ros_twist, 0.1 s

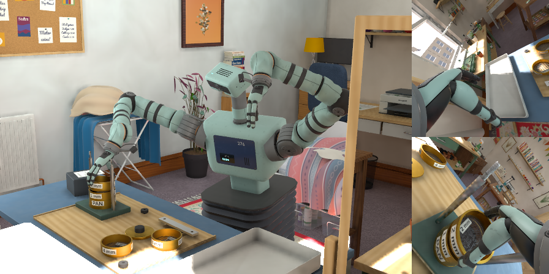R 526 -358 945, 8 -4 -100, 99 -10 8, 81, tips 13 -14 101, 18 94 102, 4 92 104. L 450 237 1233, 0 0 -100, -96 -27 0, 81, tips 13 10 103, 18 -89 104, 3 -90 105. Base. Camera 1831 925 1557, -82 -52 -24, -53 85 1

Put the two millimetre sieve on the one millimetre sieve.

right_twist: {linear: {x: -0.013, y: -0.005, z: -0.016}, angular: {x: -0.04, y: 0.10, z: 0.02}}
right_gripper: {position: 0.080}
right_thumb: {thumb_x: 0.000, thumb_y: 0.000, thumb_z: 0.000}
right_index: {index_x: 0.000, index_y: 0.000, index_z: 0.000}
right_middle: {middle_x: 0.000, middle_y: 0.000, middle_z: 0.000}
left_twist: {linear: {x: 0.000, y: 0.000, z: 0.000}, angular: {x: 0.00, y: 0.00, z: 0.00}}
left_gripper: {position: 0.081}
left_thumb: {thumb_x: 0.000, thumb_y: 0.000, thumb_z: 0.000}
left_index: {index_x: 0.000, index_y: 0.000, index_z: 0.000}
left_middle: {middle_x: 0.000, middle_y: 0.000, middle_z: 0.000}
cmd_vel: {linear: {x: 0.000, y: 0.000}, angular: {z: 0.00}}
